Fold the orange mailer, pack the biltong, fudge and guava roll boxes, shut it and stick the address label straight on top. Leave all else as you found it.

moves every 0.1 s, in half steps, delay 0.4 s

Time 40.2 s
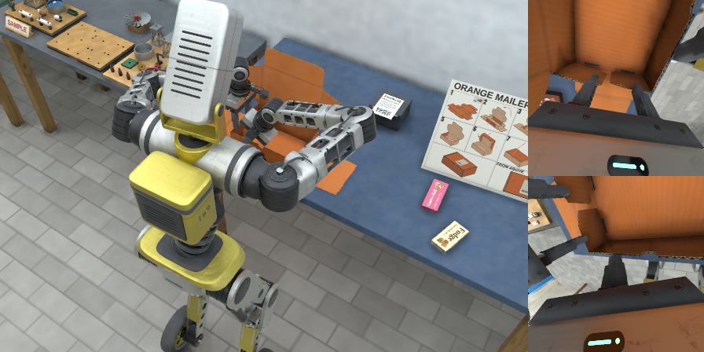C549 R482800554458586530572552453000e559730496 L479802579500600500444500417061e408755570

R594490467487500483500
R597498464487500483500e532478451
R597500462489500484500e531476447
R597500464489500486500e529484446
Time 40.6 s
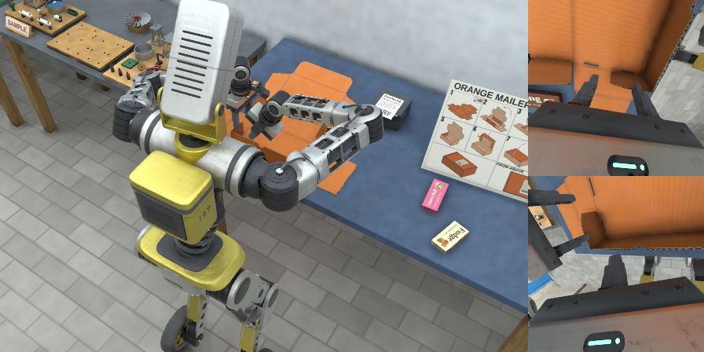C549 R489792551461588527573548450000e564725491 L479802579499600498444498417061e409755570

R597500464487500485500e524486450
R597500464489500484540
R597506464489500484540
R596510466489500486534
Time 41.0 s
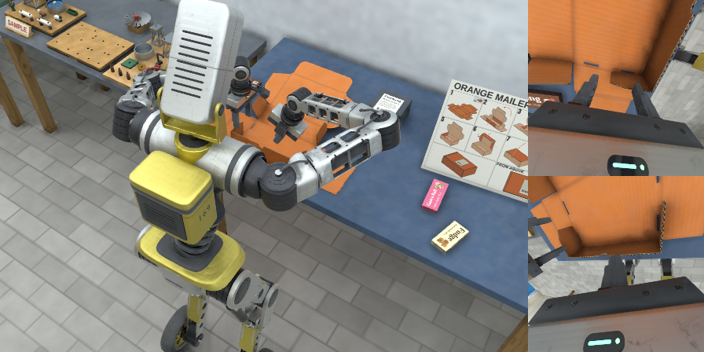C549 R510791543472594520578534447000e571720480 L479802580499600498444498417061e409755570

R596518470490500488500
R595524472494500491500e512504458
R595528472494500491500e509502463
R588526476494500491500
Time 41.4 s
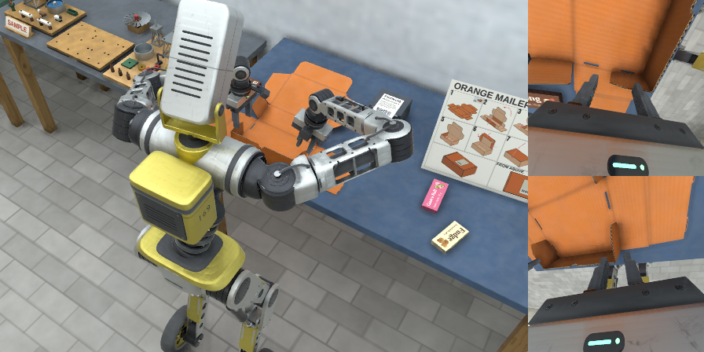C549 R531791535483598512581521445040e576718469 L479802580499600498444498417061e409755570

R554516486
R517506495
hold
hold
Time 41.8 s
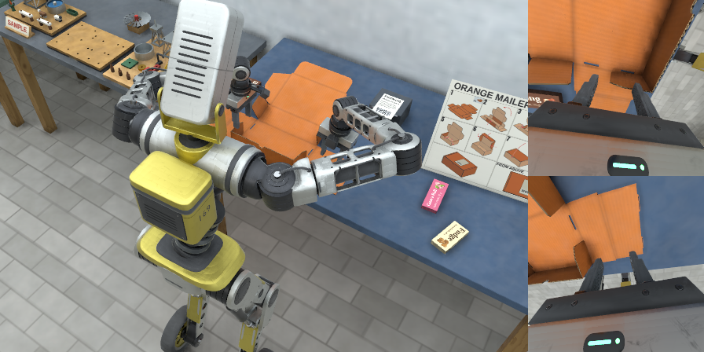C549 R552795528491599507582511444046e579719459 L479802580499600498444498417061e409755570

hold
hold
R501502504
hold
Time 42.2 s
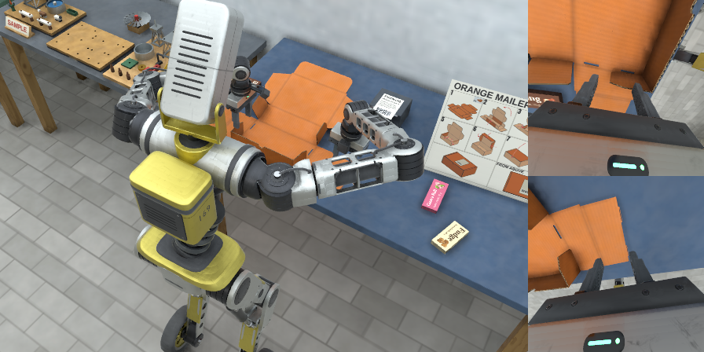C549 R559797525493600505582509444046e580720457 L479802580499600498444498417061e409755570

R501502504
hold
R500502502
hold
R478490508502500502460
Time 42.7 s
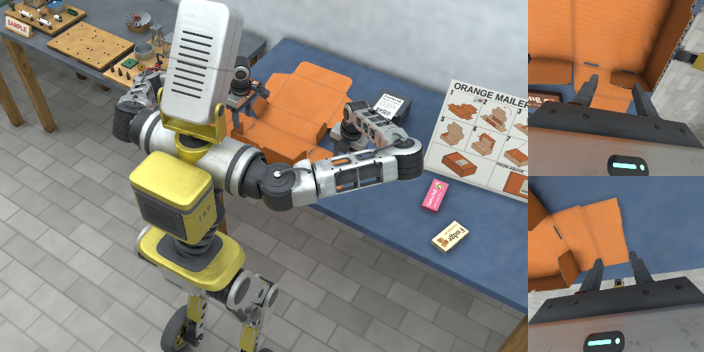C549 R559797526493600505582509444046e580720457 L479802580499600498444498417061e409755570

R441468523505498507460
R412456534506498509460
R399460538506498511487e488482542
R396474541508498514500e484486550
R396490545509500516500e481500555
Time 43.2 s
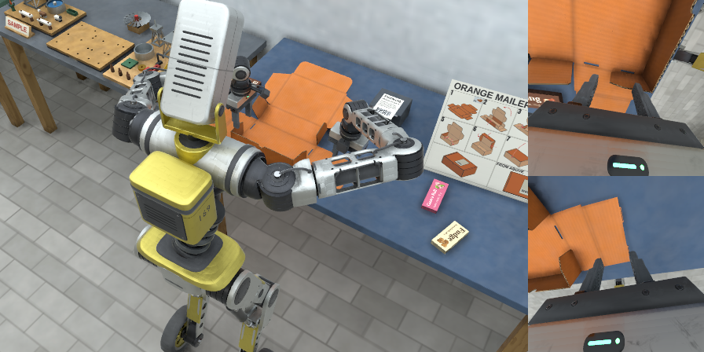C549 R557796526492600505582509444045e579719458 L479802580499600498444498417061e409755570

R394502545511500516500e479510557
R393506547511500516500e477510557
R395508547511500516500e472514560
R395510549511500516500e468518561
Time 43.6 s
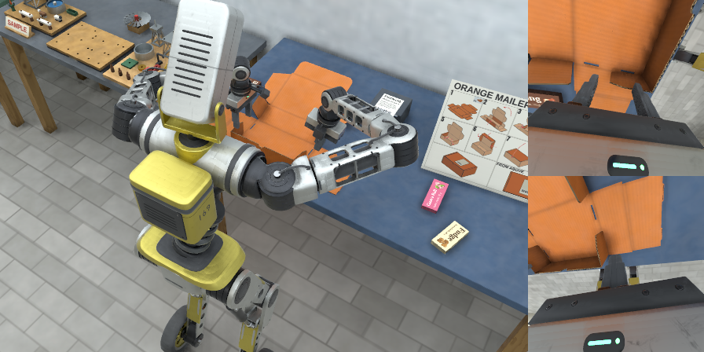C549 R536788534484598511582519446000e577716466 L479802580499600498444498417061e409754570

R395510547511500518500e464522560
R395508547513500519500e460522558
R406522543511500514500e461526552
R426548533508500512500e463538546
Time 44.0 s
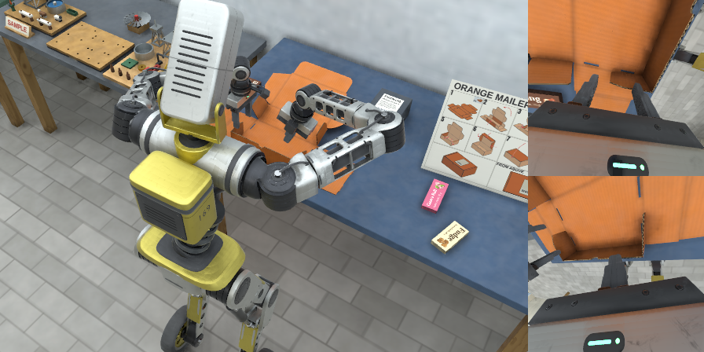C549 R513789544473594518579533448000e571718480 L479802580499600498444498417061e409755570

R453558520505500507500
R482554509504500503500
R499538504 L504498509504500499527
L508466514
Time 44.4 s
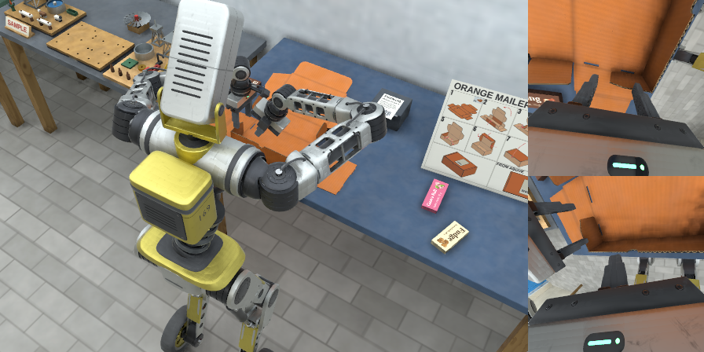C549 R490791553462589525574546451000e563723493 L479802580499600498444498417061e409755570

R506524503 L517454530
L532468555
L541490571
L544498576
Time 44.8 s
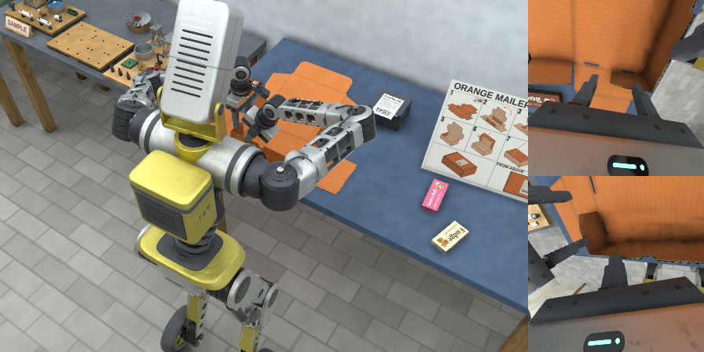C549 R483800556458586528572551453000e559729497 L479801580499600499444499417075e409754570

L544500578500498498500
L544502578
L533502559
L517502530
